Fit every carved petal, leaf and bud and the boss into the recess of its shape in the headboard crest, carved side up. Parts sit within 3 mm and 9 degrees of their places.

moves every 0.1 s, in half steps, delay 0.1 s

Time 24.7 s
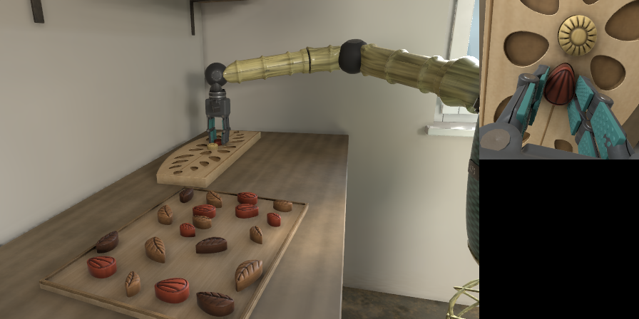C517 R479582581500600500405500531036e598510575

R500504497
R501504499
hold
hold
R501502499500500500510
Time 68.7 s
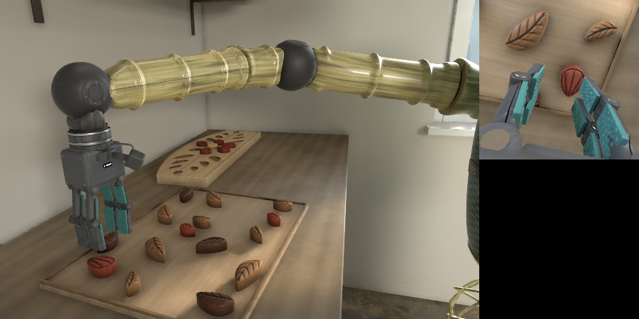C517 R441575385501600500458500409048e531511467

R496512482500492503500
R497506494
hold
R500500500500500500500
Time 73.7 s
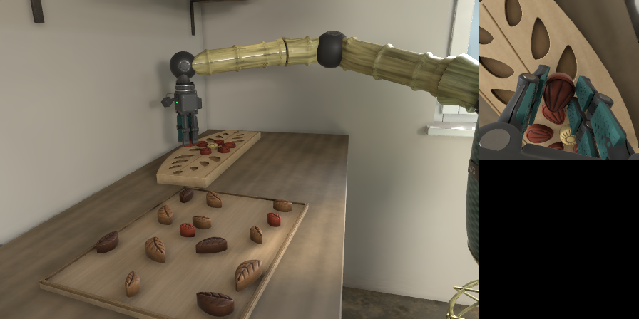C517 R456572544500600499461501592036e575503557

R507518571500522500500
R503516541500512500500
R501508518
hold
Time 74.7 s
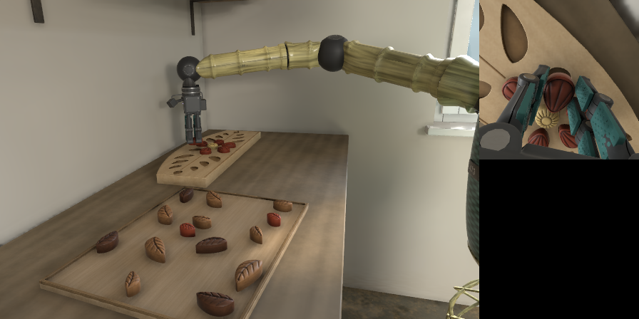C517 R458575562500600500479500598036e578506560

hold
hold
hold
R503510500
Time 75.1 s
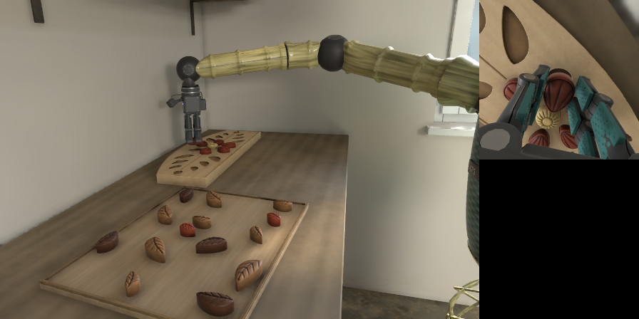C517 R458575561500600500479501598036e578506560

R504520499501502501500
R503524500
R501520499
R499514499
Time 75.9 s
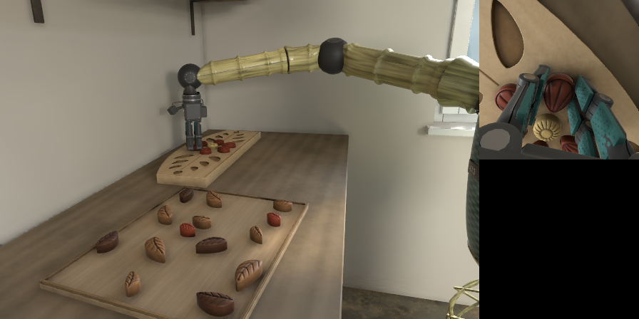C517 R458581561499600500480500598036e578508561

R501502504
R500504503
R499506499
R500504497
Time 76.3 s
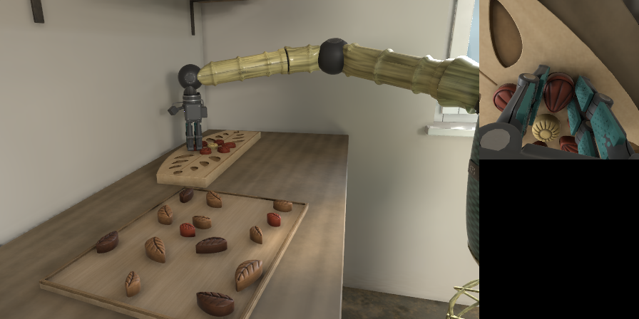C517 R458582562500600500480500598036e578509561

hold
hold
hold
R501502499499500499510
R501502499499500499506
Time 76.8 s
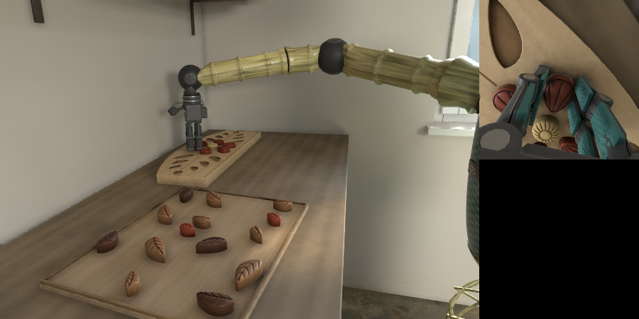C517 R458582561499600500480500598036e578509561

R499500499500500500500
hold
R499490499
R501474499
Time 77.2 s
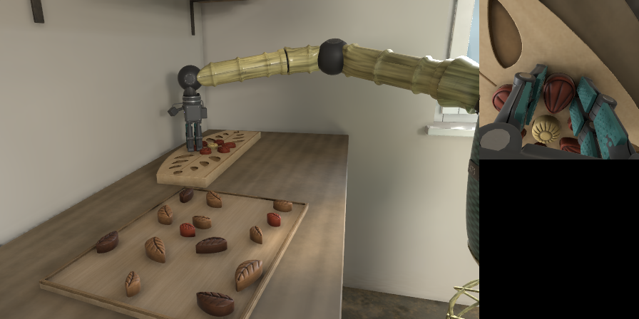C517 R458583561500600500480500598042e578509560

R503458483
R505448453500502500500
R506454420500504500491e503476497
R510472391501506499500
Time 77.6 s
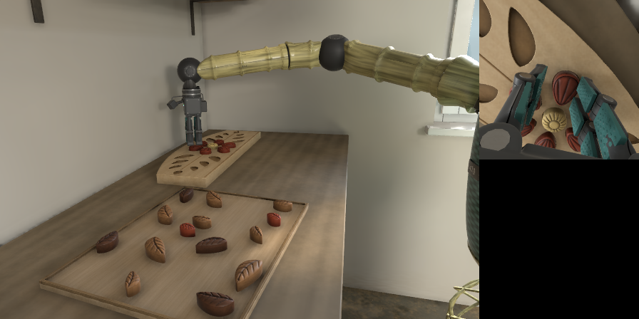C517 R459575557500600500480500598042e579505560

R512490379501510499500
R512496373500514500500
R510498372499518499500
R512500370499518499500
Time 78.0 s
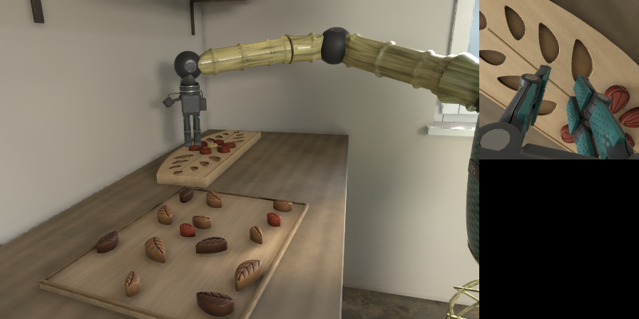C517 R461571531500600501488499599033e578500558

R512502370499518499500
R510500372497518500500
R512498373499518501500e468488464
R512500373500518500500e466486458
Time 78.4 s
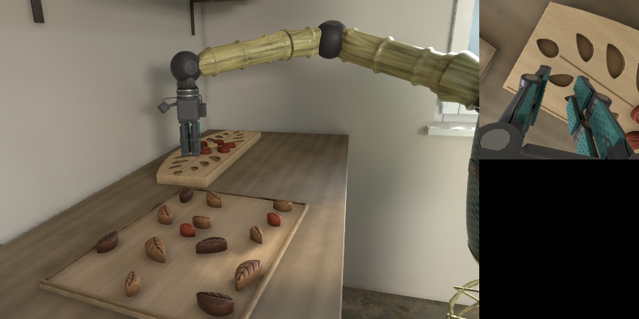C517 R463571503500600500502500600033e572495551

R510500372499518499500e463484452
R510500372499518499500e459488448
R512500373500518500500
R512500373500518500500
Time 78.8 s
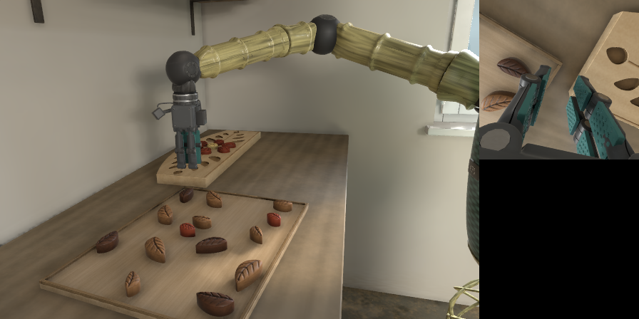C517 R466571474500600501516499599033e563492540

R512498373497518500500
R512500373497518500500
R512502376500518500500
R512504373500518500500
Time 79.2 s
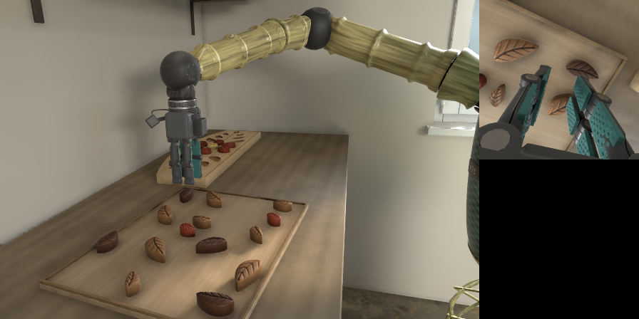C517 R468571446500600500530500595033e554488526

R510512380500516500500
R508522396500512500500
R508528421497510500500
R506526448497506500500
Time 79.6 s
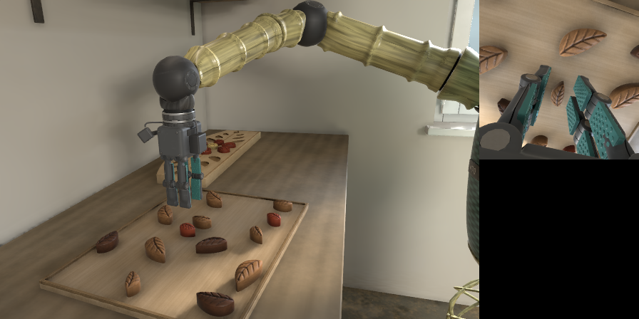C517 R470574420500600501541499591033e546486507

R502516473
R502506490
hold
hold
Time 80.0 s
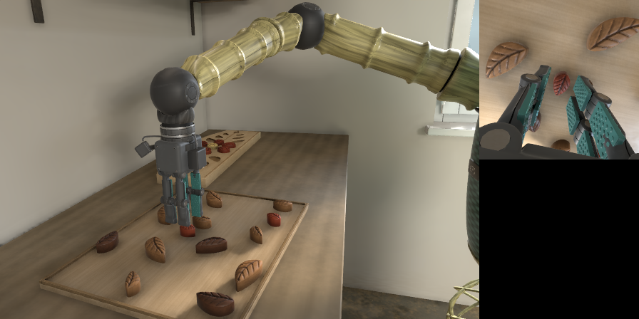C517 R471578412500600500544500590033e543488502

hold
hold
R500500500
R501500501
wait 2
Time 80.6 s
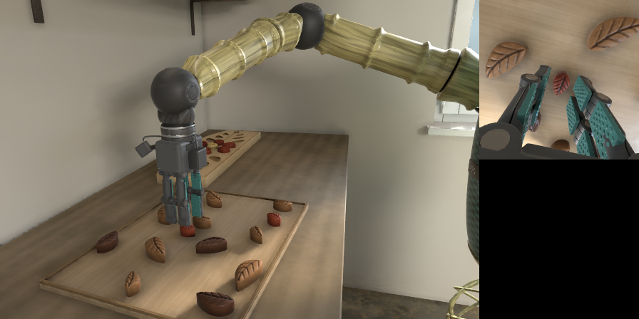C517 R471578412500600500544500590033e543488503

R500500500
hold
R500502500500502500500
R500510500500512500500
R500520500501518501500
R500526500501514501500e494514500
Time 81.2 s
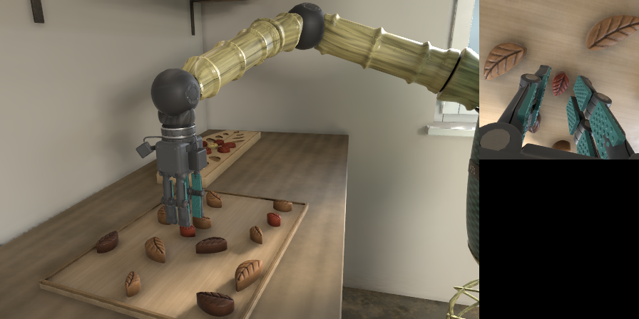C517 R471579412500600500547500588033e543488503

R500526500e494518503
R499520501e496514501
R500512500500500500481e499504499
R501506499
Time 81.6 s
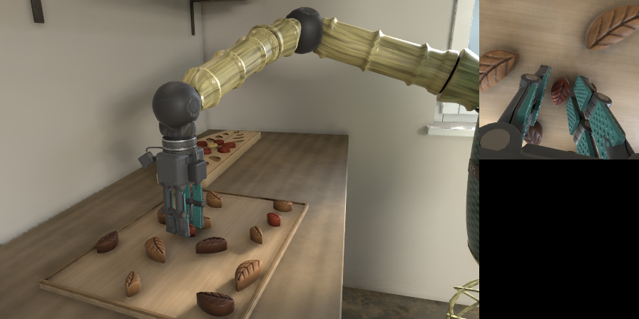C517 R471584413500600500552500585033e542491503

hold
hold
R500498500
R500484500
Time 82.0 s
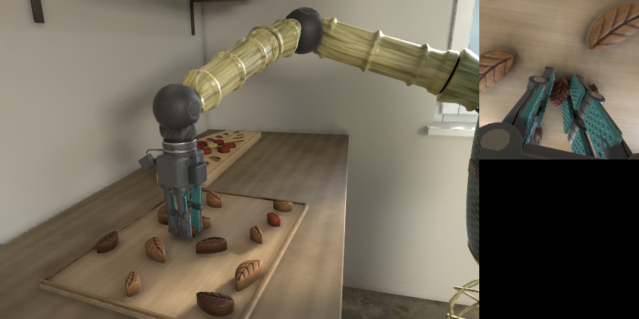C517 R471585412500600500553500585021e542491502

R498466504500500500490
R497448523500502500500
R492440546500508500500
R484452579499524499500
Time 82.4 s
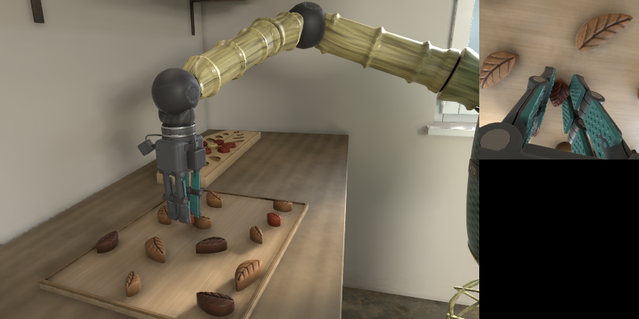C517 R470576416499600500554500584021e544488504

R477474607499538499500
R476490620500546500500
R474498621501554499500
R474498618501556499500
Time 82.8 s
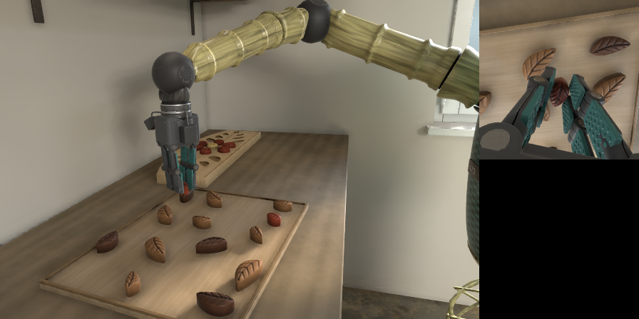C517 R465571440500600499577501564021e551484517

R473498620501556501500
R476500622501556501500e530502549
R477498621500556500500e526506545
R474500618501556499500e523508539
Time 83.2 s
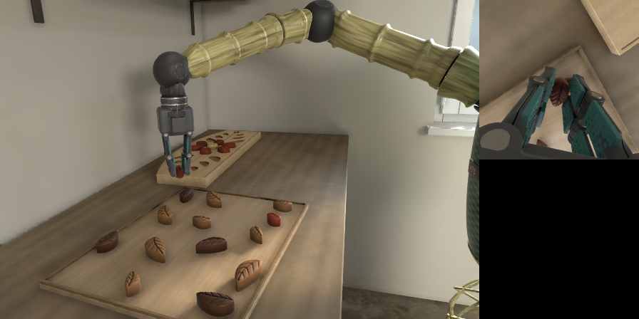C517 R460571467500600500597500525021e558483528

R474504615503556500500e519506532
R477512607501554501500e516506526
R481514590500548500500
R486514566500536500500
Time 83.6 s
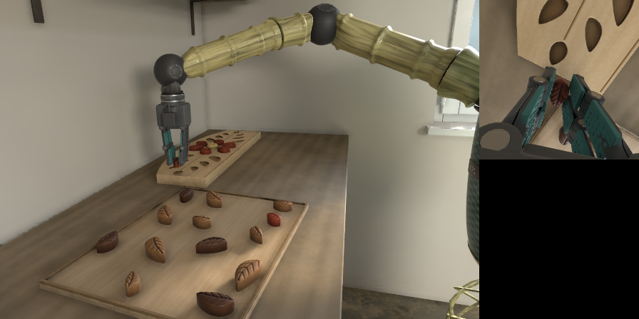C517 R455573492500600500599500483021e562485535

R491514539501522501500
R497508517
R498502504503502500500
hold
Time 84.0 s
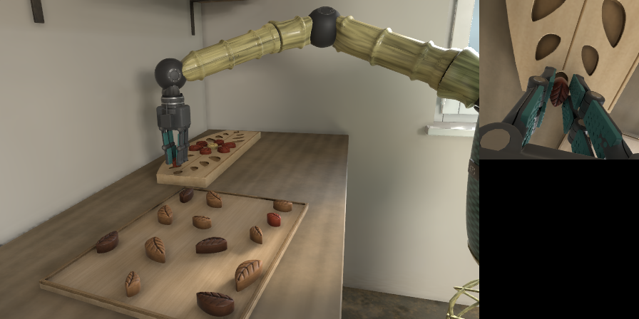C517 R453576500500600500595500469021e563487538

R500498497500500500500
R501498499
hold
R501506499
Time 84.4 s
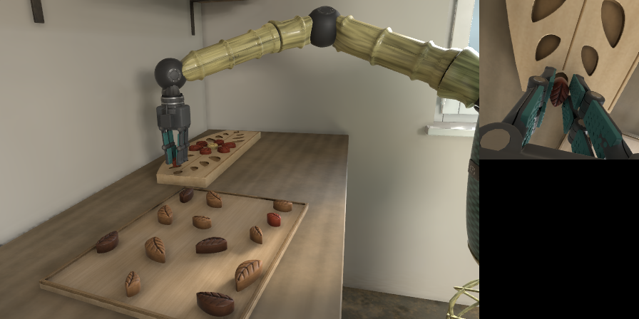C517 R453575500500600500595500469021e563487537

R503514497
R503520497
R501522499500502500500
R500520500
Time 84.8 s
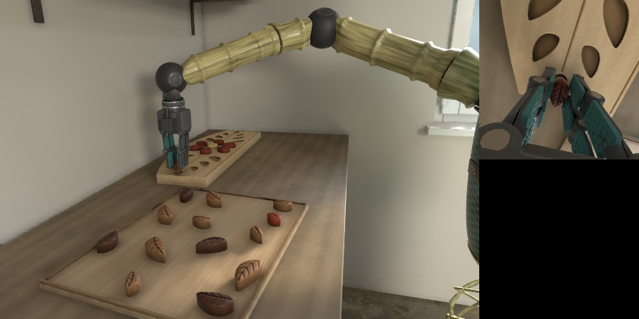C517 R454579500500600500595500469021e563488538

R501512501
R500504500
R497502497
hold
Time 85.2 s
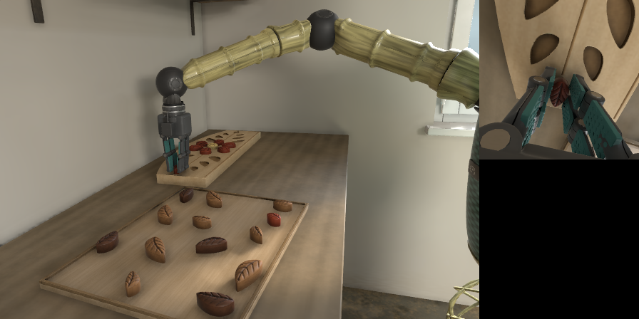C517 R453581500500600500595500468021e563489538

R502502496
R504502499
R503504500
R500506500
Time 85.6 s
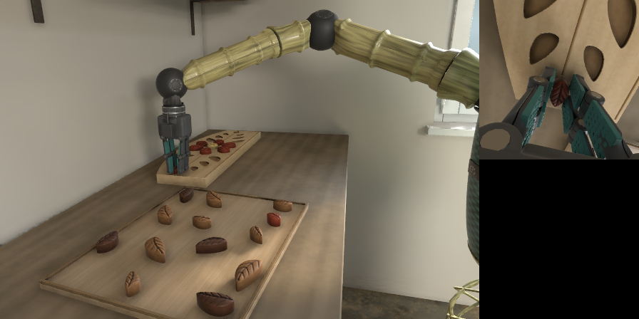C517 R453582500500600500595501468021e562489538

hold
hold
R500500500500500500510
R500500500500500500507
hold
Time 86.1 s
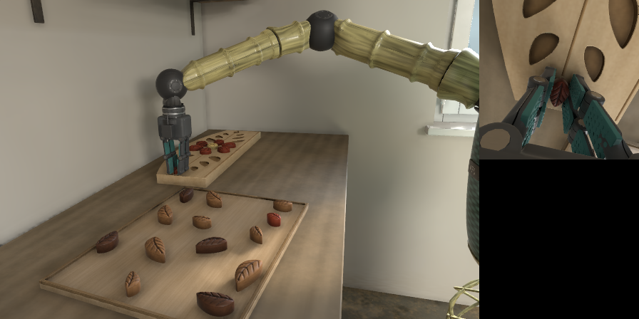C517 R453582500500600500595500468023e562490538

hold
R500498497
R500482497
R503462494500498500500
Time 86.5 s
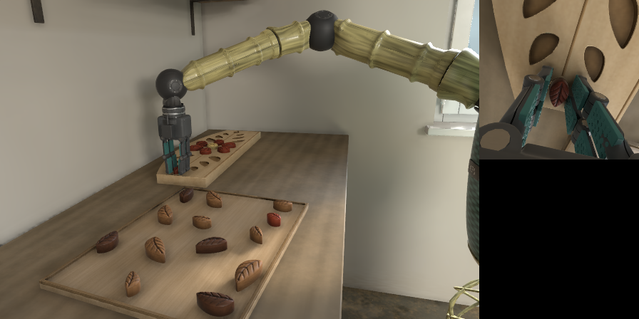C517 R453582499500600500595500468028e562490538

R525450471500496500500
R548452443500492500505
R569466418500480500500
R580484402500470500500
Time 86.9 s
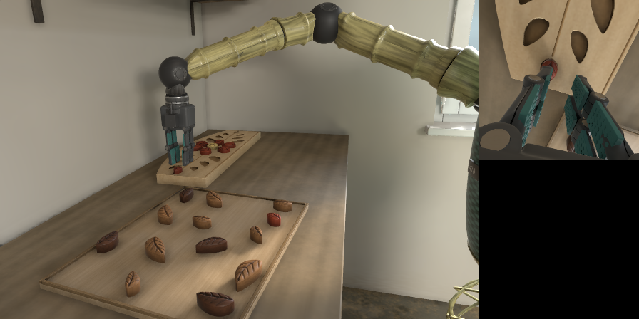C517 R459573493500600500596500472031e566483538

R585496397500464497500
R585500397500460497500e507484499
R585500395499458499500
R588500395499458499500
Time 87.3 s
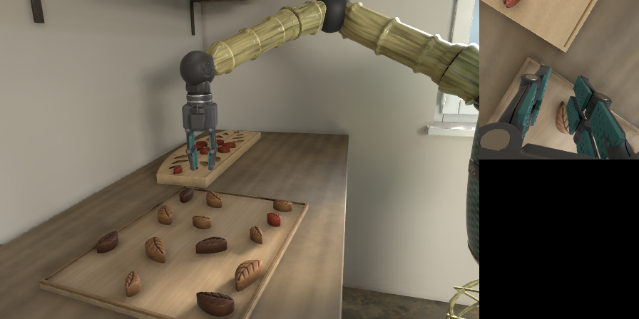C517 R477571471500600501600500498033e569476538

R588500395499458499500
R585502395499458499500
R585502395499458499500
R585506397499458499500e480494467
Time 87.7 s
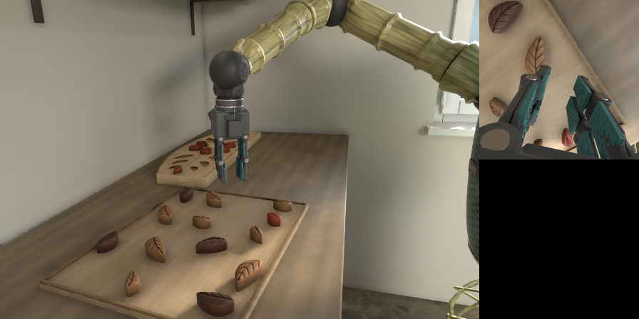C517 R496571447499600500595501530033e569472534

R577516404499460499500e474502464
R566528418499464499500e470508462
R548530440499474499500e474510470
R529524464499484499500e481510480
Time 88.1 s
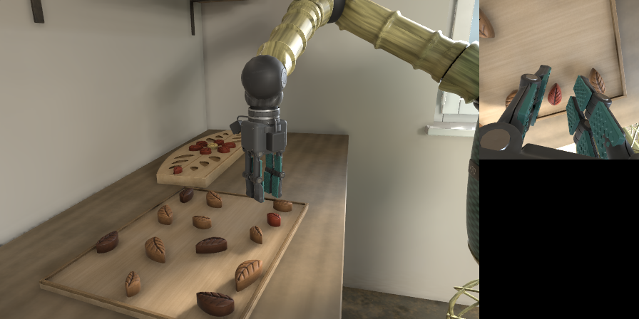C517 R512575427499600500582500557033e564471525

R513514482499492499500e489508491
Re496506498
hold
hold
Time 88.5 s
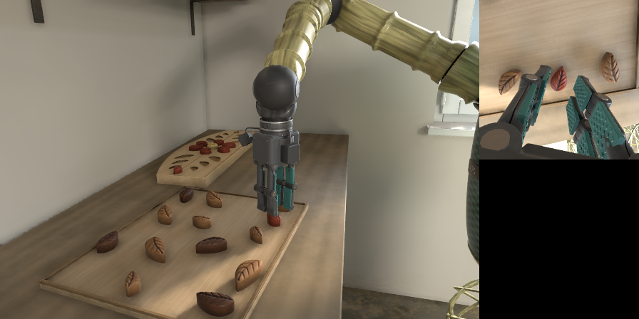C517 R516578422500600500578500563033e561472523

R500510500500494500500
R497522500500490500500
R497526500
R500524500500498500500
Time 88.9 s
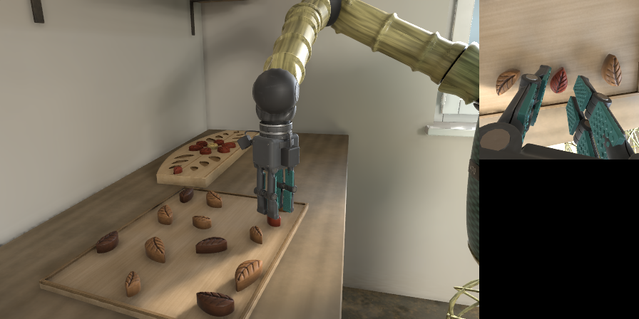C517 R516580422500600500575500566033e560474523

R501520499
R500514500500500500481
hold
hold
